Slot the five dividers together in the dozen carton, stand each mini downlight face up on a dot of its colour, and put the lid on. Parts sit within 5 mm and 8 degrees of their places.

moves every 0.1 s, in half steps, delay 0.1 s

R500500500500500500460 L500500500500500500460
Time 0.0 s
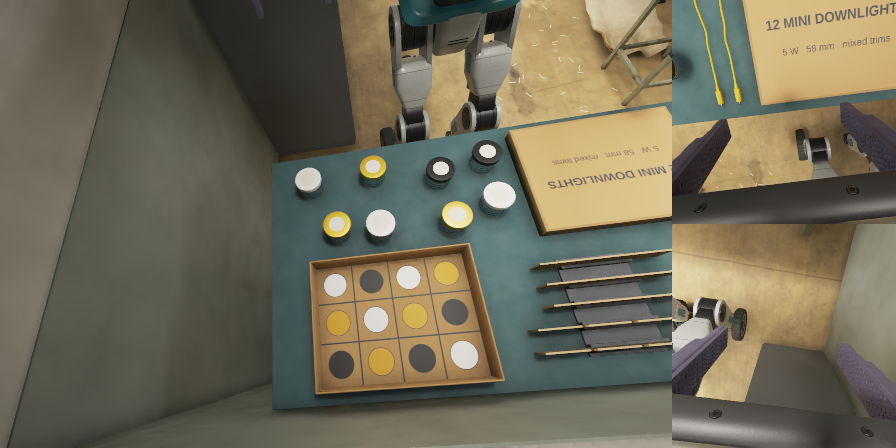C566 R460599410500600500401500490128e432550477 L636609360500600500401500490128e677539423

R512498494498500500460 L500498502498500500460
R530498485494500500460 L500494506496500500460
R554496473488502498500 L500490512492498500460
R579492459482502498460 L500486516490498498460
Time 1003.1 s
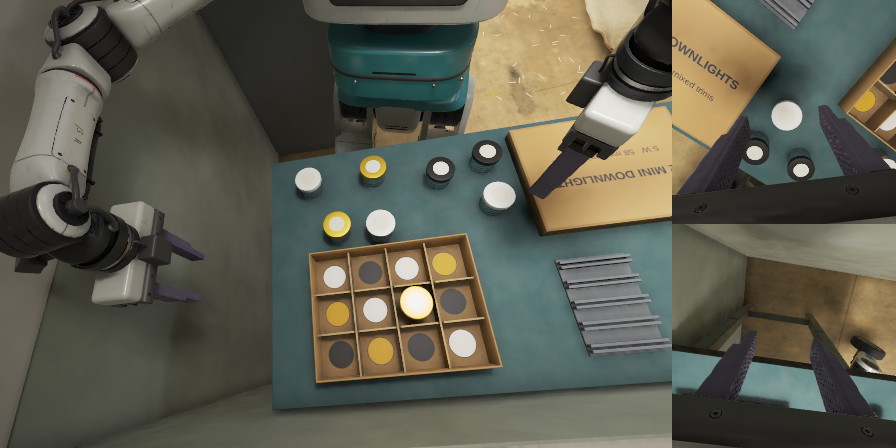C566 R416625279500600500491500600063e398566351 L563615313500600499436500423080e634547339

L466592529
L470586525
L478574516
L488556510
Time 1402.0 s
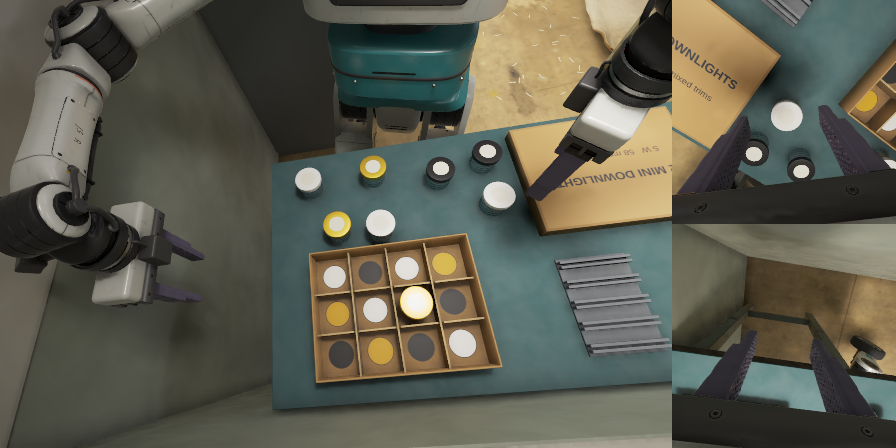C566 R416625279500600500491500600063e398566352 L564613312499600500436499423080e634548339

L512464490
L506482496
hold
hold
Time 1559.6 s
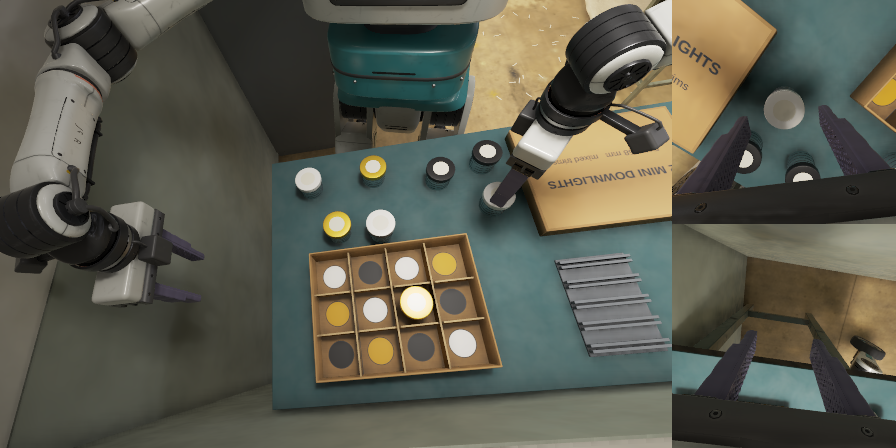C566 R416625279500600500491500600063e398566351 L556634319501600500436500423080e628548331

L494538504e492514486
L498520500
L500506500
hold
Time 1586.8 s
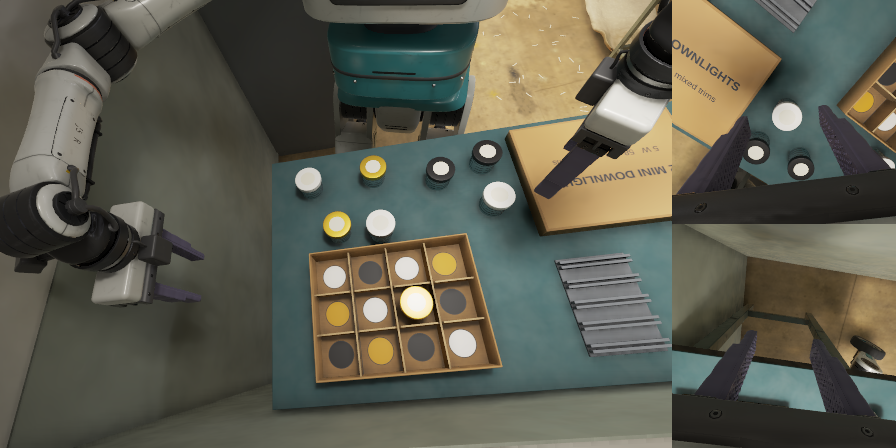C566 R416625279500600500491500600063e398566352 L565609311500600500436500423080e635547340

L506482496
hold
L500500498
hold
hold
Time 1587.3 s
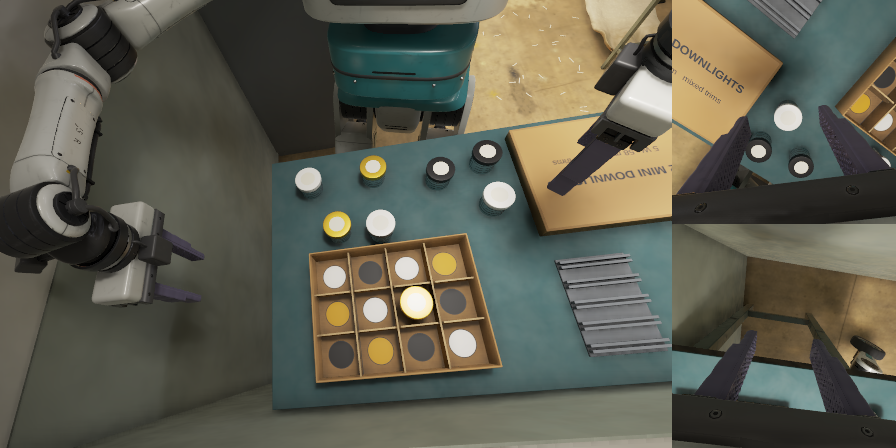C566 R416625279500600500491500600063e398566352 L566606310500600500436500423080e635546340

hold
L492514506
L486532512
L478554518
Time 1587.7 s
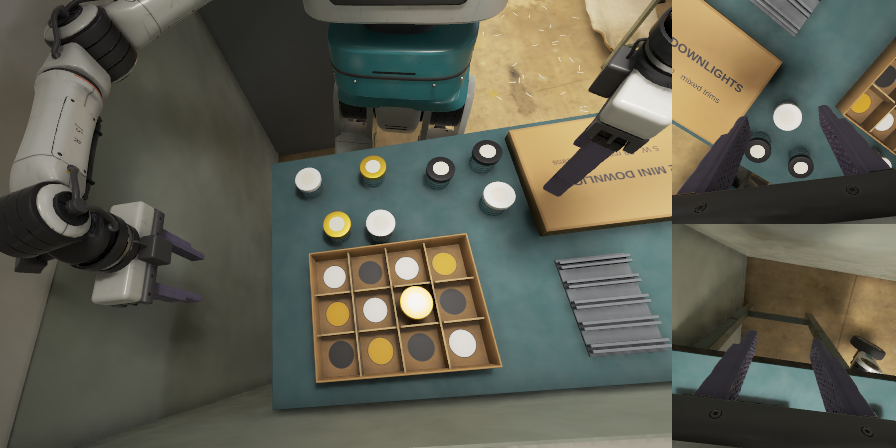C566 R416625279500600500491500600063e398566352 L565608311500600500436500423080e635546340

L470572525e488502480
L466584529e480500472
L464590529e475506464
L470586525e473512462
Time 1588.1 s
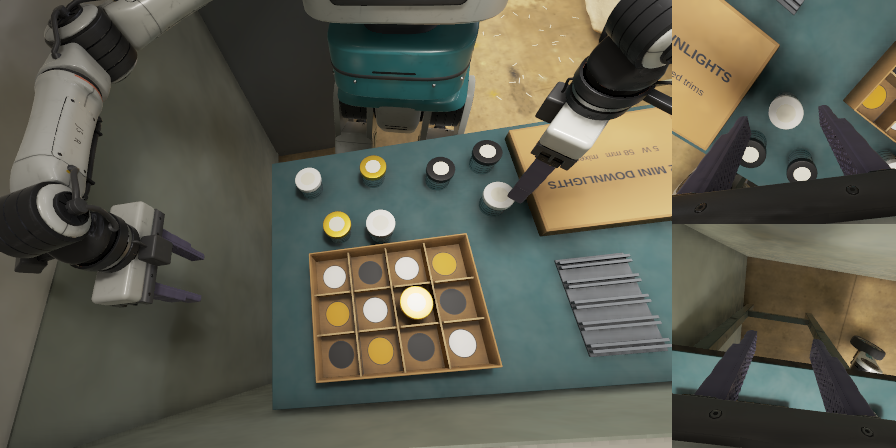C566 R416625279500600500491500600063e398566352 L559624316501600500436500423080e632546335

L478574518e475514466
L488556510
L494538504
L498520502
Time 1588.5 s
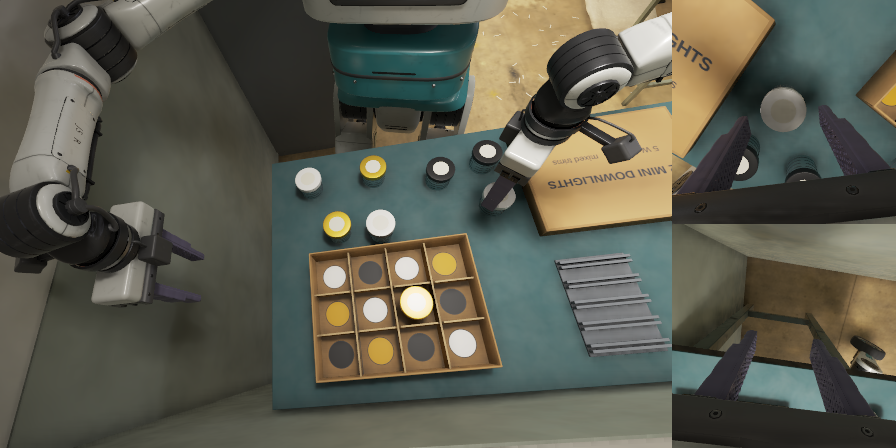C566 R416625279500600500491500600063e398566351 L555639320501600500436500423080e626549328

L500506500
hold
hold
L506484496
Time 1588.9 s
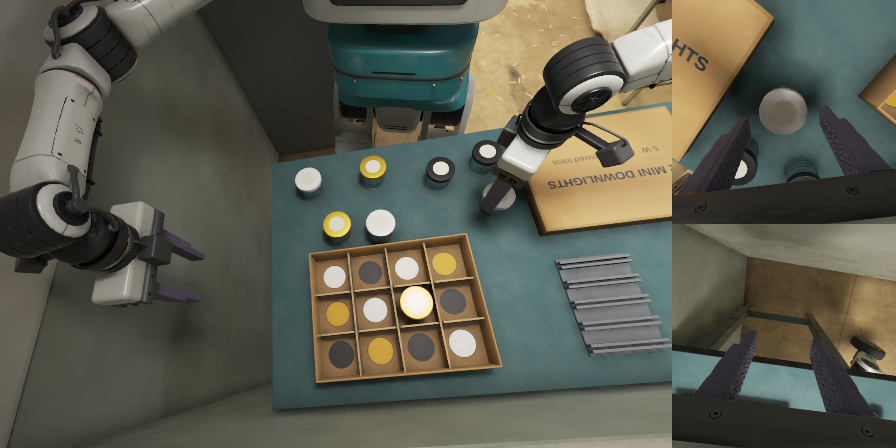C566 R416625279500600500491500600063e398566352 L555641320500600500436500423080e626550327

L510466490
L516446484
L524430482
L530414477
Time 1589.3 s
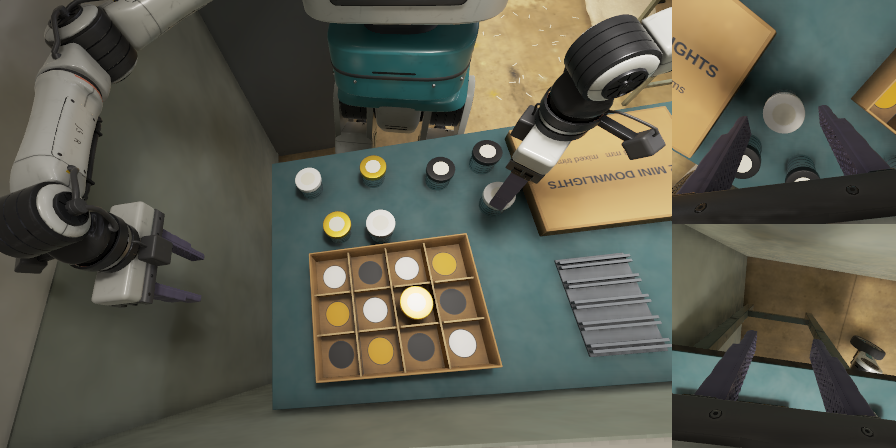C566 R416625279500600500491500600063e398566352 L558632317500600500436500423080e629549331

L532406473e523484538
L530412475e515482530
L526424480e506486518
L520446484e504490510
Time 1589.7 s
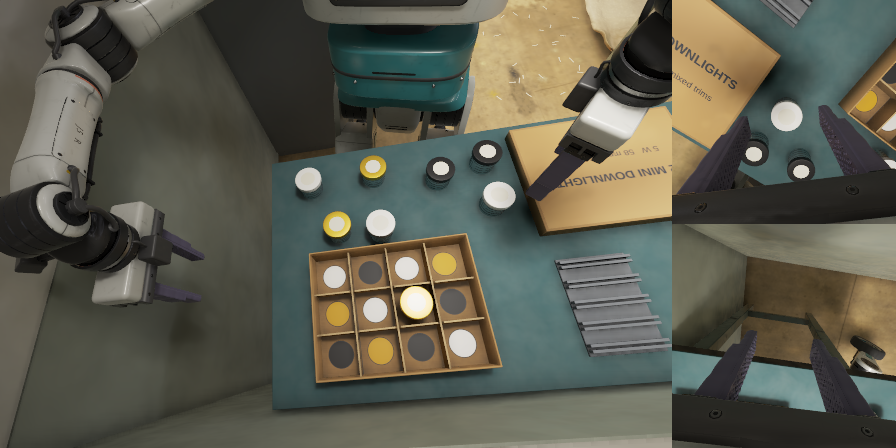C566 R416625279500600500491500600063e398566352 L564613312500600500436500423080e634547339

L512464488
L506482494
hold
hold
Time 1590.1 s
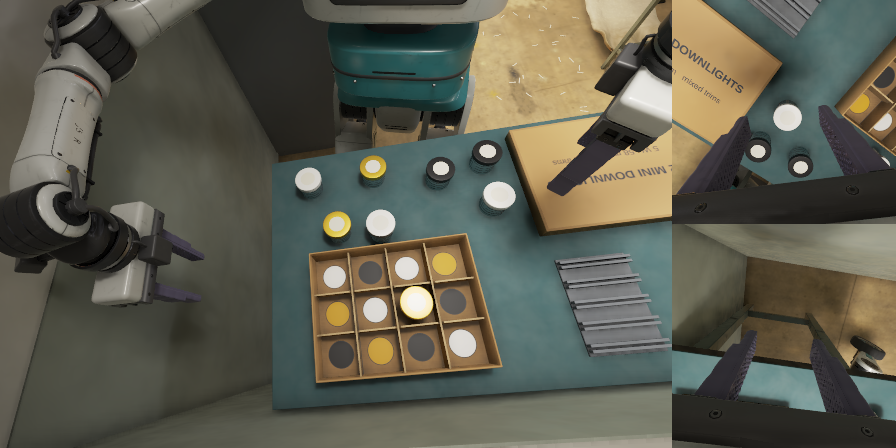C566 R416625279500600500491500600063e398566352 L566606310500600500436500423080e635545341

L494516506
L486534512
L478554518
L470570525
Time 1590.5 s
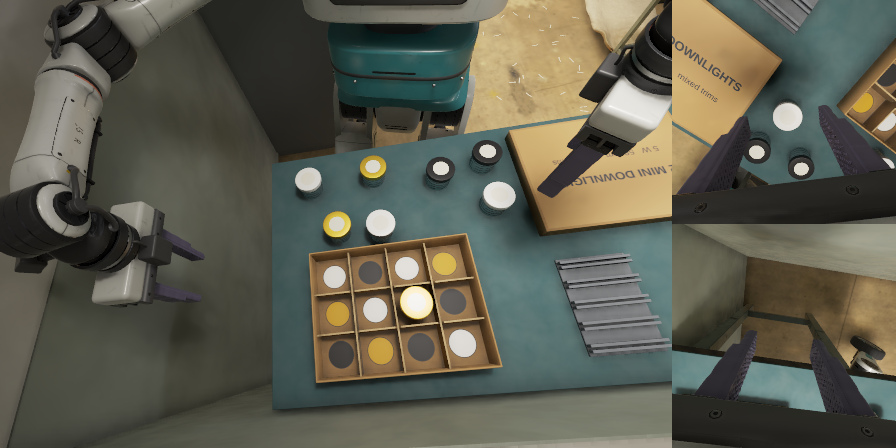C566 R416625279500600500491500600063e398566352 L564611312500600500436500423080e634546340

L466584529e482504472
L464590529e473504464
L470586525e473510462
L478574518e477516466
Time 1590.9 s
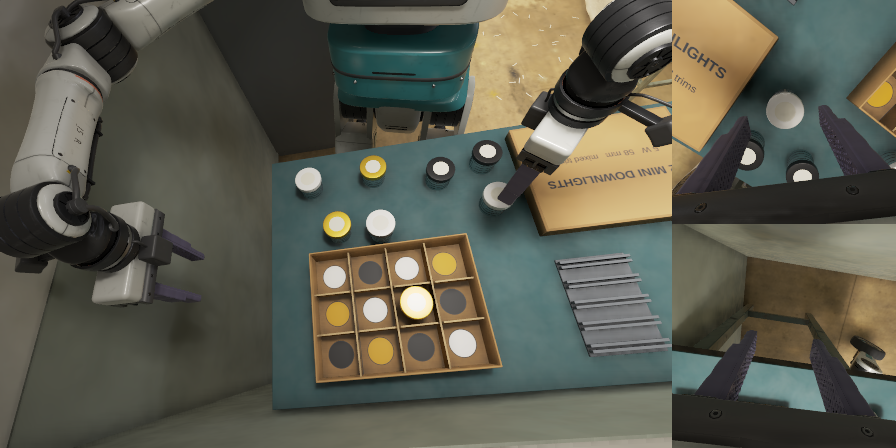C566 R416625279500600500491500600063e398566352 L557629318501600500436501423080e630547333

L488556510e488516478
L496538504e496520488
L498520502
hold
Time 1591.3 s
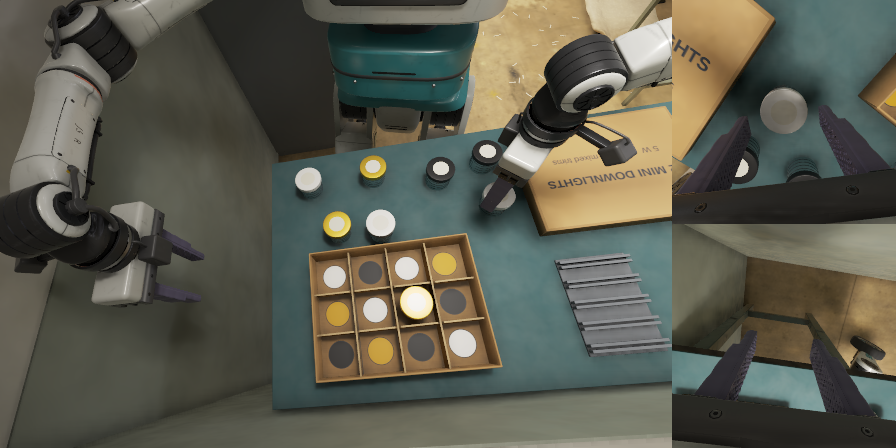C566 R416625279500600500491500600063e398566351 L555641320500600500436500423080e626550327

L500500500
hold
L502496498
L506484496
L510468492
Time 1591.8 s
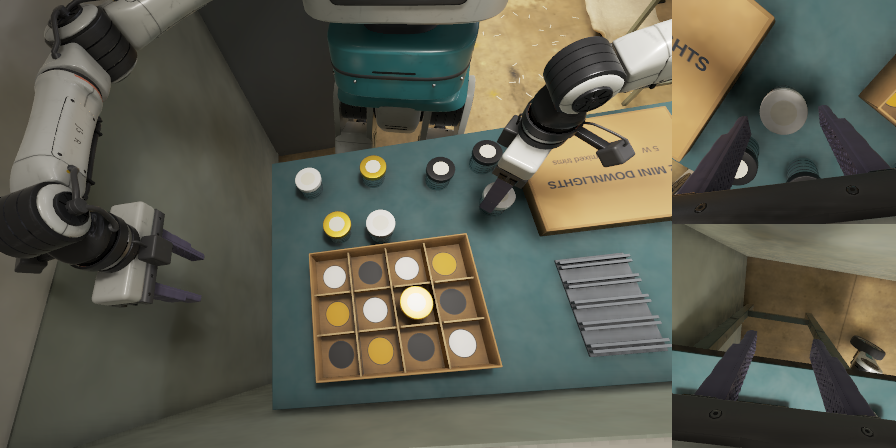C566 R416625279500600500491500600063e398566352 L555641320500600500436500423080e626551327

L518448486
L524430480
L528414476
L532406473
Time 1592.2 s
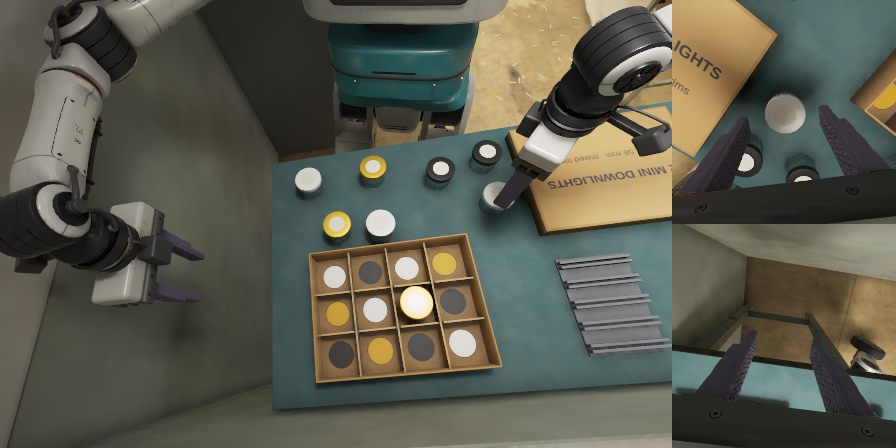C566 R416625279500600500491500600063e398566352 L559630317500600500436500423080e631550333

L530412475e514484528
L526426480e506482520
L518446486
L512464490
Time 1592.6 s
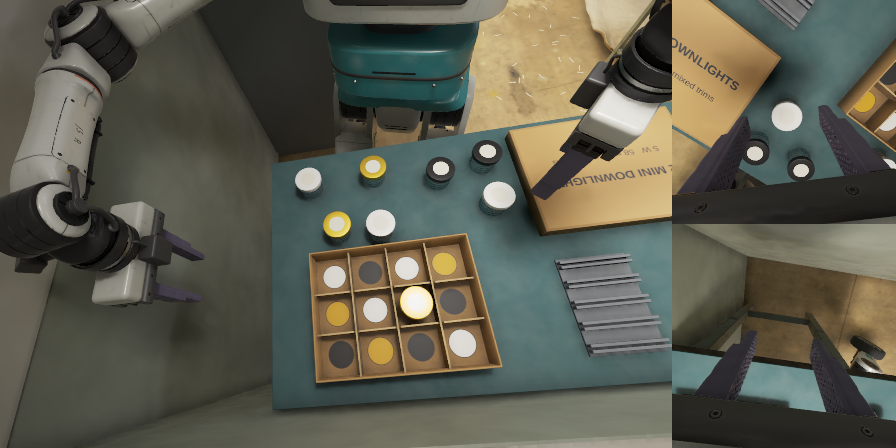C566 R416625279500600500491500600063e398566352 L565611312500600500436500423080e635547340

L506482494
hold
L500500500
hold
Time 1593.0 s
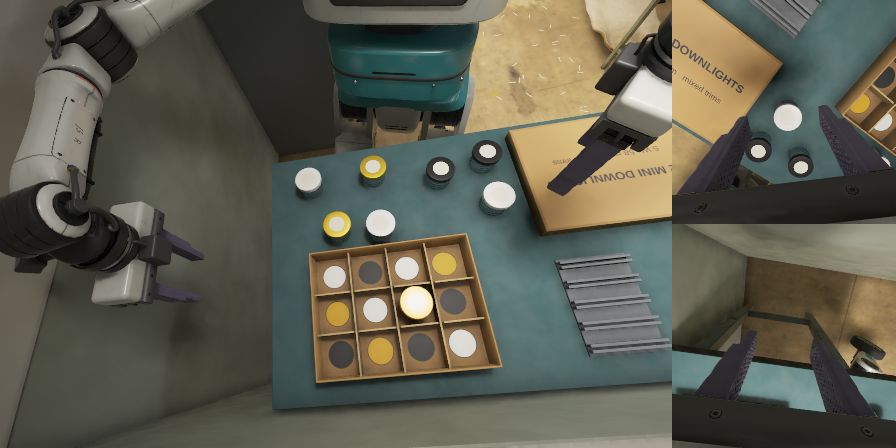C566 R416625279500600500491500600063e398566352 L566606310500600500436500423080e635546340

L498502500
L494516504
L488532512
L478552518
L470570525
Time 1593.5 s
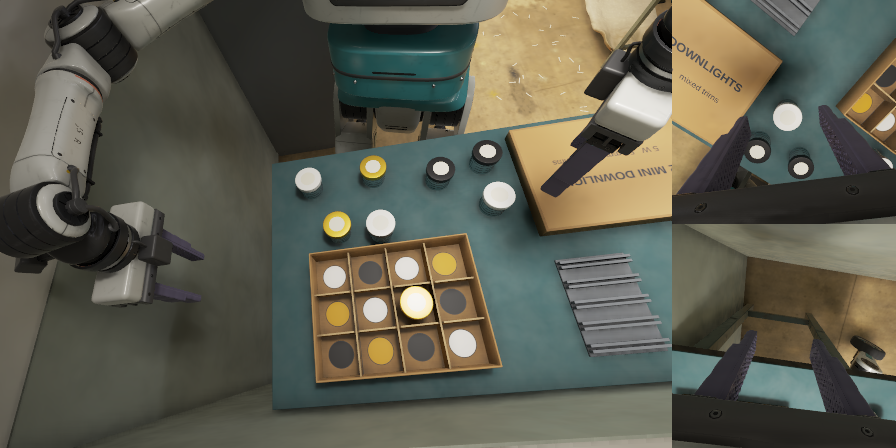C566 R416625279500600500491500600063e398566351 L565609311500600500436500423080e635547340

L466586529e482504472
L464592529
L470586525
L480574518
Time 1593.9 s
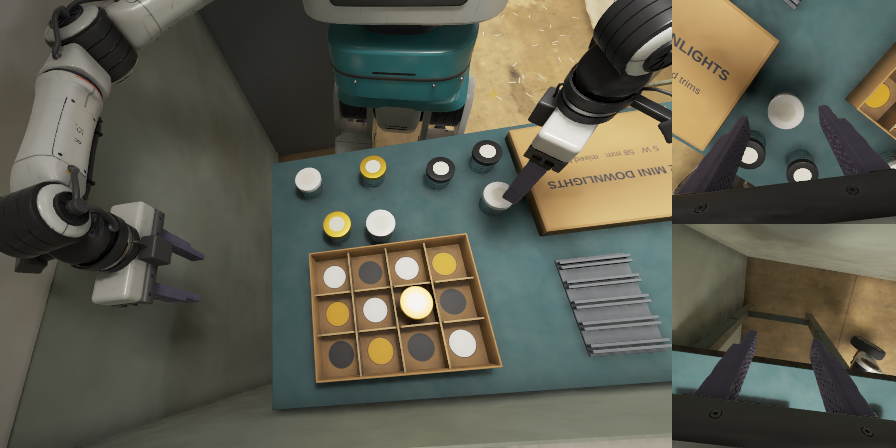C566 R416625279500600500491500600063e398566351 L558627317501600500436500423080e630548333

L488556510
L494538504
L498520500
hold
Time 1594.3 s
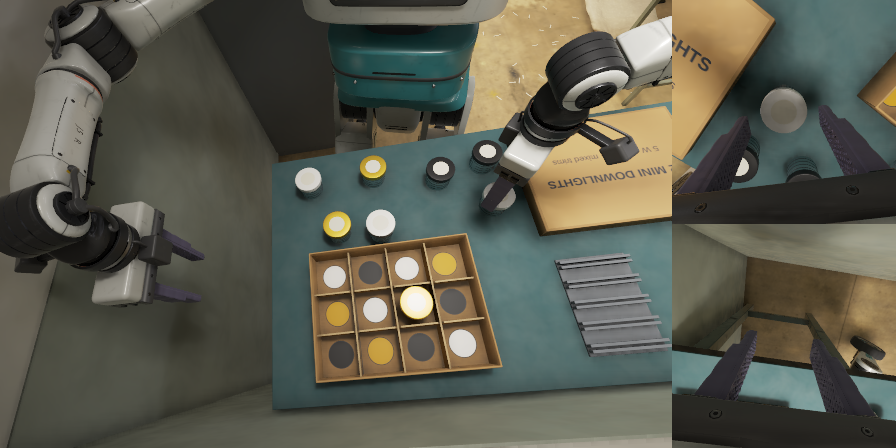C566 R416625279500600500491500600063e398566351 L555640320500600500436500423080e626551327

hold
hold
L504484496
L510466492e514486518
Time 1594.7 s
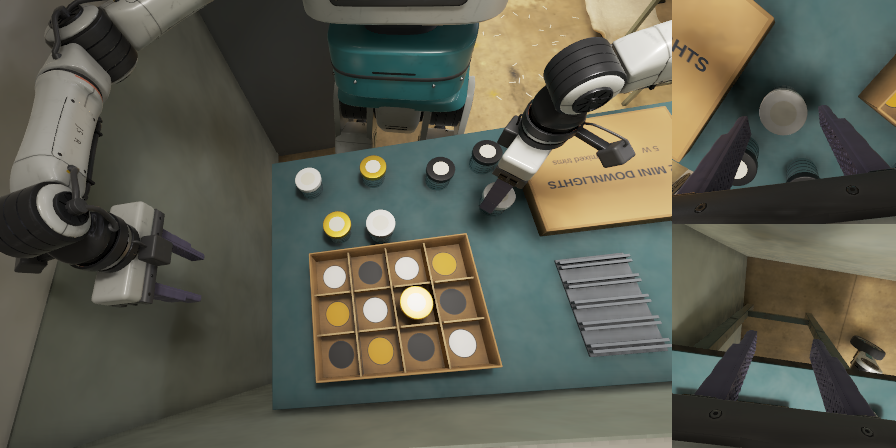C566 R416625279500600500491500600063e398566351 L555640320500600500436500423080e626552327

L518446486e523482530
L524430480
L530414475
L532406473
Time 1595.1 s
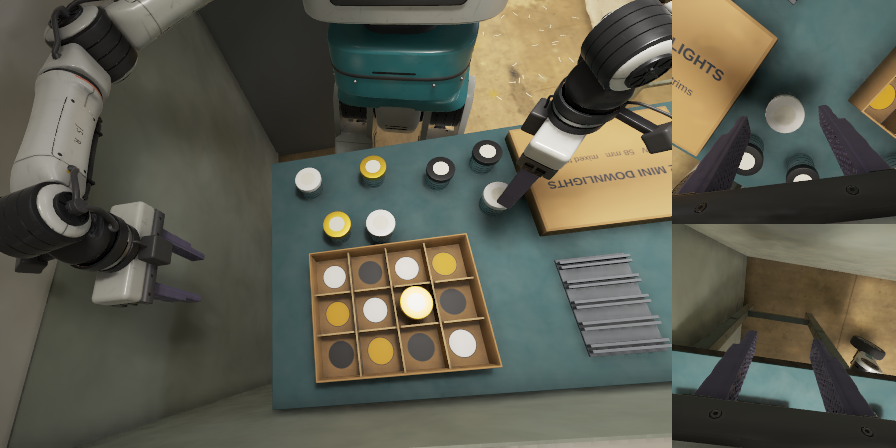C566 R416625279500600500491500600063e398566352 L559627316500600500436500423080e631549333

L530412475
L526426480
L518446484
L512464490e500488506
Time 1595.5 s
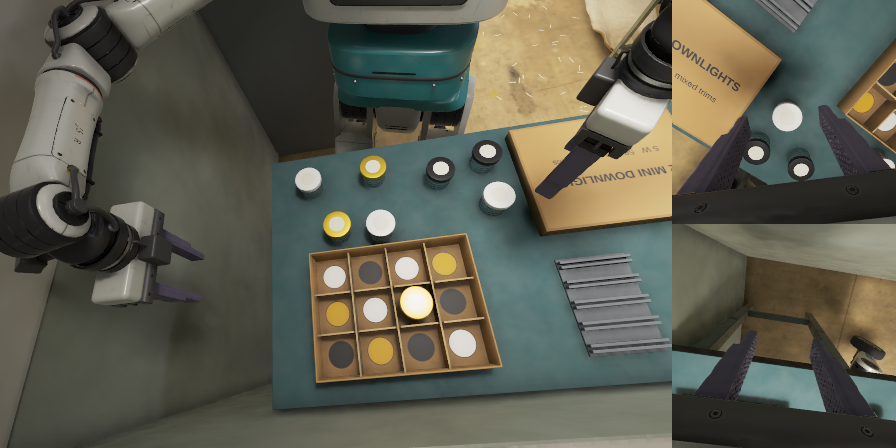C566 R416625279500600500491500600063e398566352 L565609311500600500436500423080e635548339

L506482496e498488504
L502494498
hold
hold
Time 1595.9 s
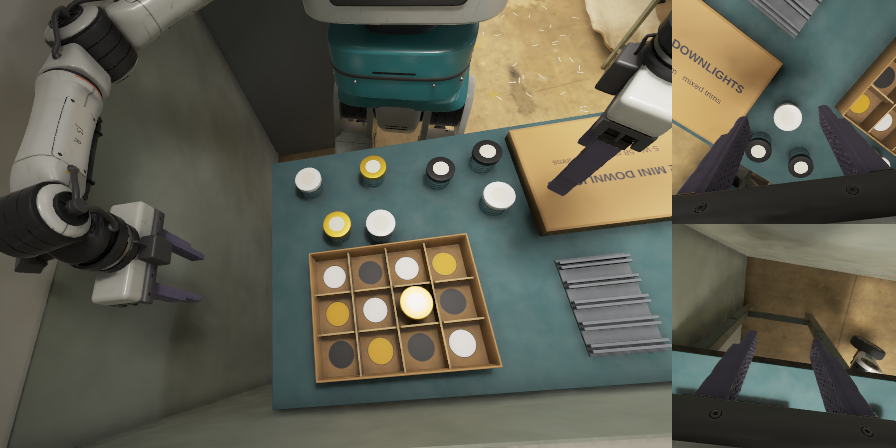C566 R416625279500600500491500600063e398566352 L566606310500600500436500423080e635546340

L494516506
L486534512
L478554518
L470570525
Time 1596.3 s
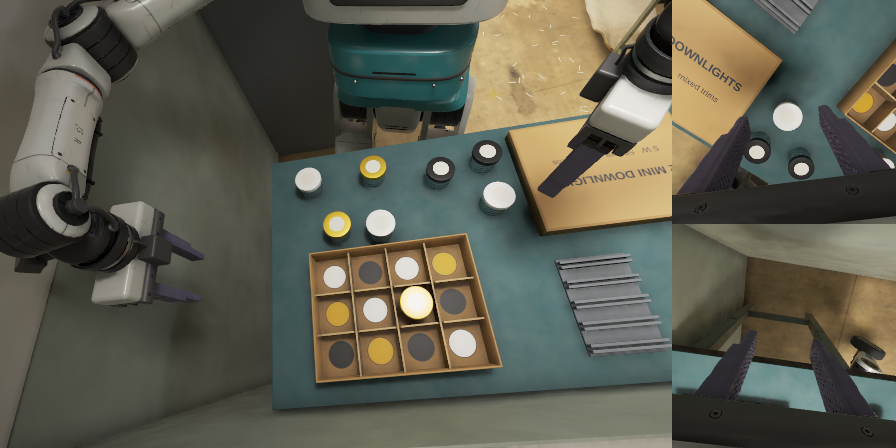C566 R416625279500600500491500600063e398566352 L564611312500600500436500423080e634546340

L466584527
L464592529e475504464
L470586525e475506464
L478572518e477512468
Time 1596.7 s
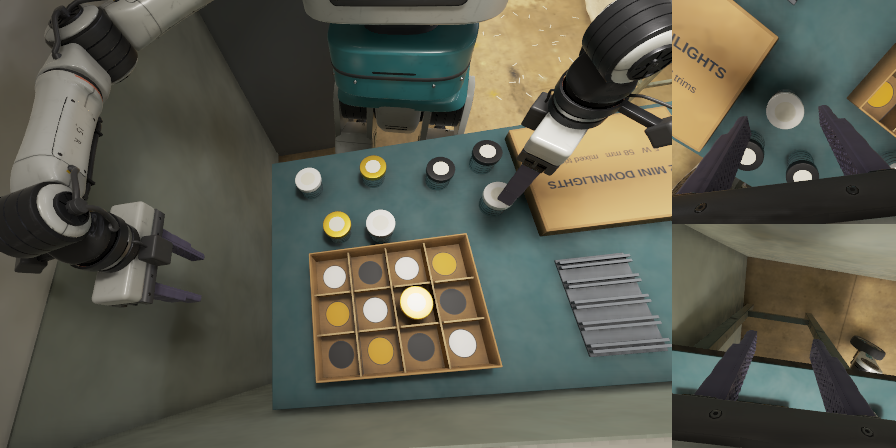C566 R416625279500600500491500600063e398566351 L557630318501600500436501423080e630548333

L488556510e486514478
L494540504
L498520502
hold
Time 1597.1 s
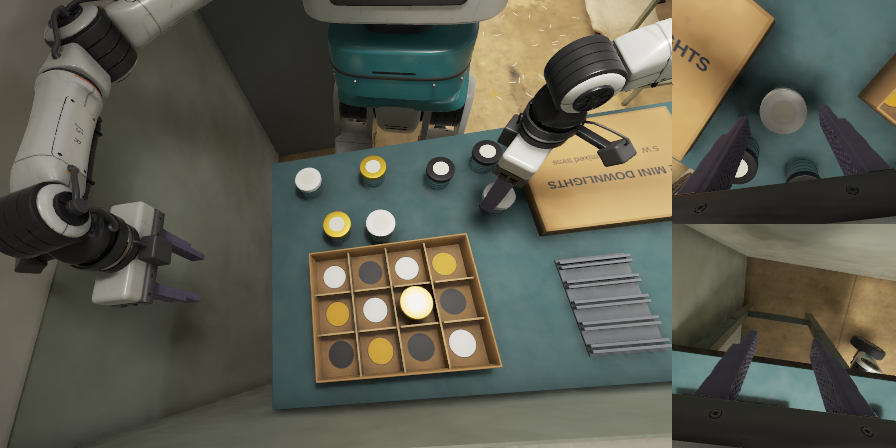C566 R416625279500600500491500600063e398566351 L555641320500600500436500423080e626550327

hold
hold
hold
L506484494
L512468490
